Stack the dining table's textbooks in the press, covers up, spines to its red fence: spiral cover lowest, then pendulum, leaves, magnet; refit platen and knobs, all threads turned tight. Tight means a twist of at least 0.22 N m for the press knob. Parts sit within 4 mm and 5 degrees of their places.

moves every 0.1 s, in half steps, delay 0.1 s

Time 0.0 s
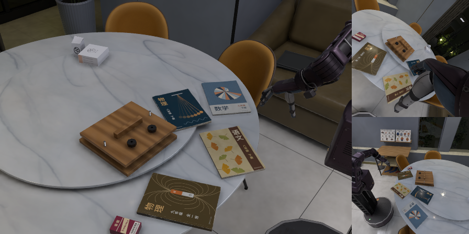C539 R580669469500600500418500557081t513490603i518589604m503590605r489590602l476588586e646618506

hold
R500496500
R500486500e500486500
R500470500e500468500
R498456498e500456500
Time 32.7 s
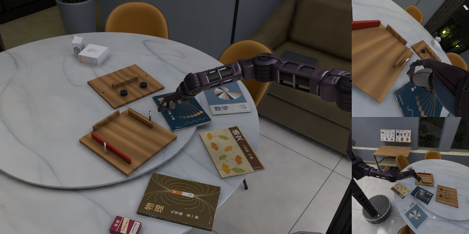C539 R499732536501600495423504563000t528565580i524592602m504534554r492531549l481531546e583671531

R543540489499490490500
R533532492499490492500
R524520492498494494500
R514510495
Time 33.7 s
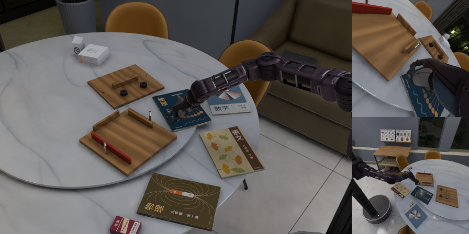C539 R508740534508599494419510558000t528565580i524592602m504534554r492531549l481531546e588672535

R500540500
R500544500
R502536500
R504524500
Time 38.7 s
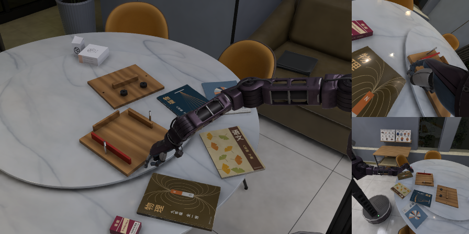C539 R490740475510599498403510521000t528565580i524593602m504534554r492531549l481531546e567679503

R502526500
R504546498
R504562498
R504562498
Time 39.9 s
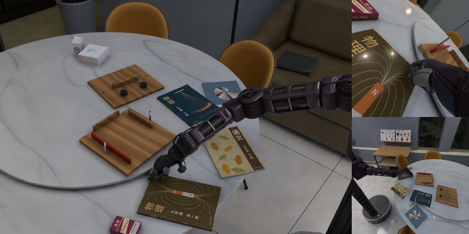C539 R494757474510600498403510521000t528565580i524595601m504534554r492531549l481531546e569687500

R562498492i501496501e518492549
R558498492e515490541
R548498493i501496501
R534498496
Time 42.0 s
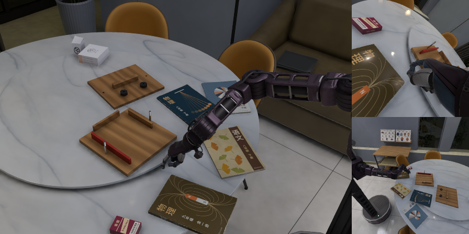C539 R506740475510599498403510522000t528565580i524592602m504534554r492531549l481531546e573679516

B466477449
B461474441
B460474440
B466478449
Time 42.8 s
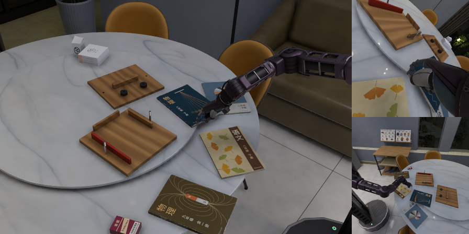C539 R538739533509600495411510545000t528565580i524592602m504534554r492531549l481531546e613679557

hold
hold
hold
hold
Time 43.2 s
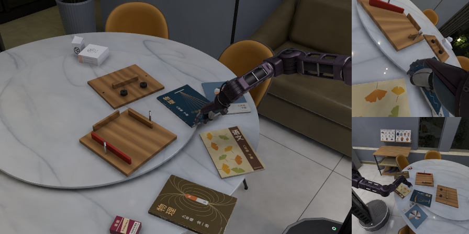C539 R537740533509600495411510545000t528565580i524592602m504534554r492531549l481531546e613679557

hold
R513500509500494500500
R526500524500486500500
R543500543500476500500
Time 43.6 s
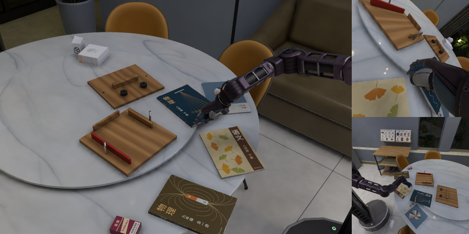C539 R539740534509599496410510542000t528565580i524592602m504534554r492531549l481531546e613678558

R554500550500468500500
R549500547500472500500
R534500534500480500500
R517500515500490500500
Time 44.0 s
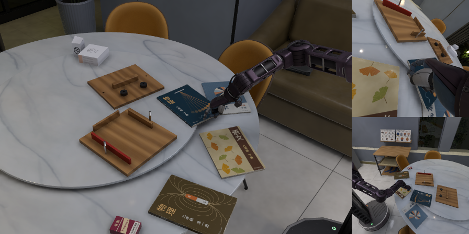C539 R548740543509600498403510524000t528565580i524592602m504534554r492531549l481531546e624676567

R506498504500496500500
hold
hold
hold
R500512498
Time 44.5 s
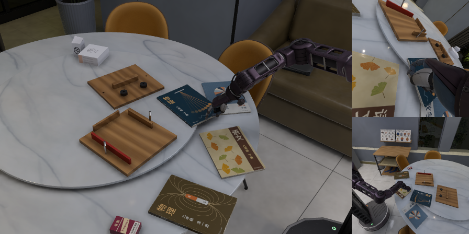C539 R549740545510600498403510521000t528565580i524592602m504534554r492531549l481531546e627675569

R500528498
R502550498
R502566500
R502564498
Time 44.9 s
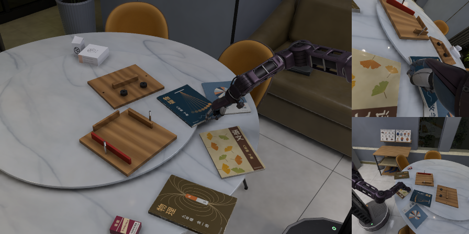C539 R549746545510599498403510521000t528565580i524592602m504534554r492531549l481531546e626677568

R502552498
R502532496
R502516494
R503506490
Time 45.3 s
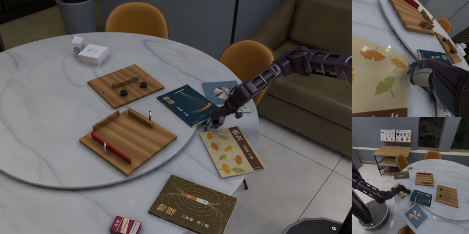C539 R549757545510599498403510521000t528565580i524592602m504534554r492531549l481531546e625682565

R507500485
R509498481
R510498477
R512498475e498496500
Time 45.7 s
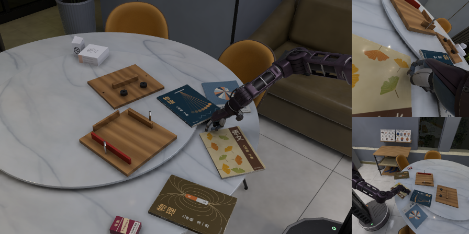C539 R550758543510600498403510521000t528565580i524593601m504534554r492531549l481531546e625683565

R511498479
R505496490
R500492498i501498501
R496476506
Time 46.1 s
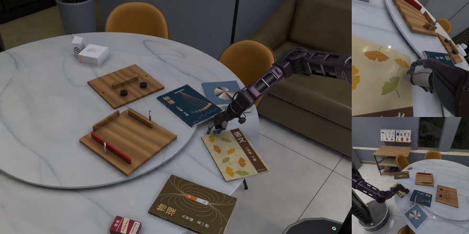C539 R552758539510600498403510521000t528565580i524593601m504534554r492531549l481531546e624683565

R497458510
R497438510
R498426506i499501500
R500436502
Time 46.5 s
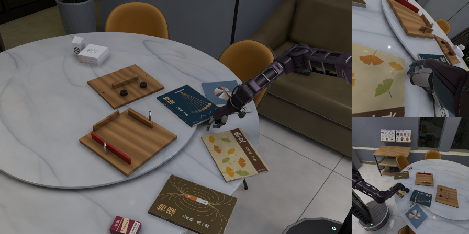C539 R551750541510600498403510521000t528565580i525591602m504534554r492531549l482531546e625679567

R500456500
R500476500
R500490500
hold
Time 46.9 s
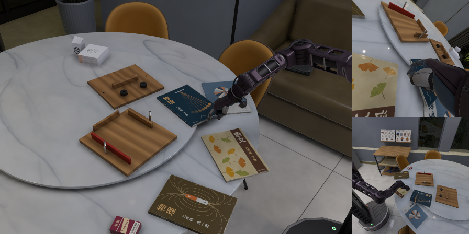C539 R551740541509600498403510521000t528565580i524593602m504534554r492531549l481531546e627675569

hold
R501500514500504500500
R502500534500508500500
R503500564500514500500
R502498586500518500500
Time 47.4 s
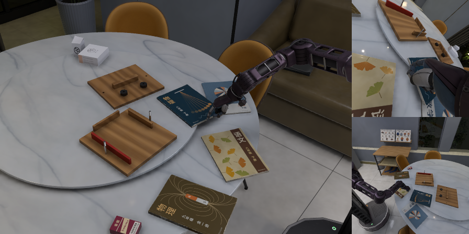C539 R551740545510600498403510524000t528565580i524593602m504534554r492531549l481531546e628675570

R501498604500522500500
R502498610502524500500
R502498612502526500500e511488507
R502498610500524500500
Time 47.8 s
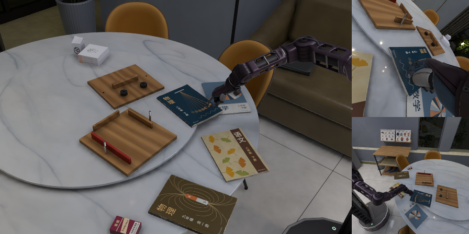C539 R551740565510599496408510538000t528565580i524593602m504534554r492531549l481531546e632673572

R502498606500524502500
R503498598502522502500
R501498574502516500500
R501500548502510500500
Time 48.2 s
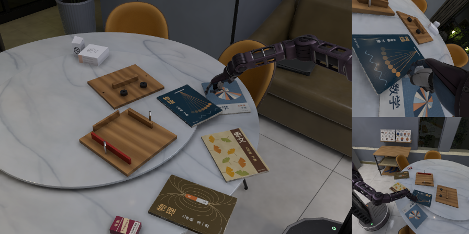C539 R551740587508599494416510553000t528565580i524593602m504534554r492531549l481531546e632673572

R502500522502506500500
R502498506
hold
hold
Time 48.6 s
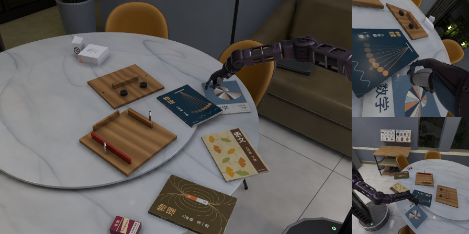C539 R551740594509599494419510557000t528565580i524593602m504534554r492531549l482531546e630673571

hold
R500512498
R500528500
R500552498
